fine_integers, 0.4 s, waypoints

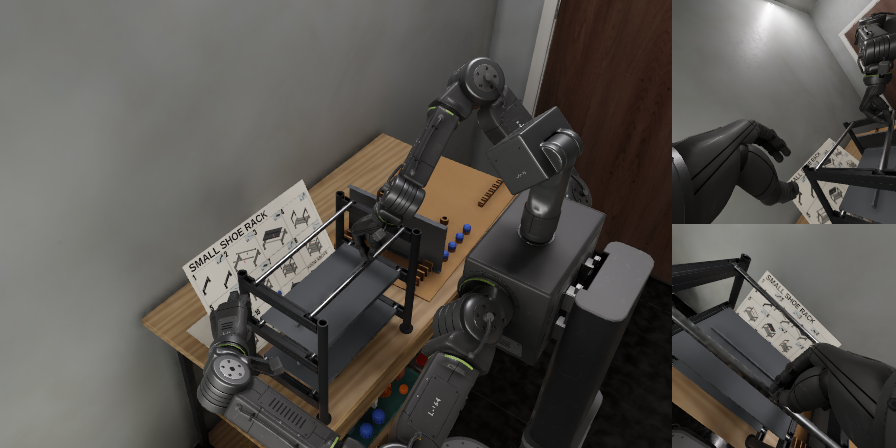R 371 71 347, -17 2 -99, 99 -3 -17, 0, tips 12 35 104, 20 38 104, 4 38 103, -8 34 52, -18 33 47. L 406 414 443, 30 -61 -73, -61 47 -64, 31, tips 8 -18 104, 18 -61 105, 4 -62 105, -8 -34 56, -18 -33 50. Base. Camera -205 983 1407, 44 -60 -67, -81 -59 0
37086,7115,34741,-21645,-20896,1633,0,1180,3472,10407,2016,3835,10404,420,3777,10302,-819,3352,5221,-1775,3297,4717,40606,41443,44252,-11213,26611,-11341,3087,776,-1796,10393,1778,-6129,10514,352,-6156,10485,-792,-3354,5559,-1765,-3281,4985,0,0,0

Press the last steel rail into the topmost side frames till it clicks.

36978,6903,34748,-21635,-20926,1809,0,1291,3695,10283,1971,4078,10521,476,4251,10461,-813,3415,5270,-1756,3393,4694,40837,41495,44196,-11230,26626,-11328,3056,786,-1749,10409,1762,-6202,10488,352,-6150,10488,-798,-3355,5502,-1748,-3284,4979,-7,7,2
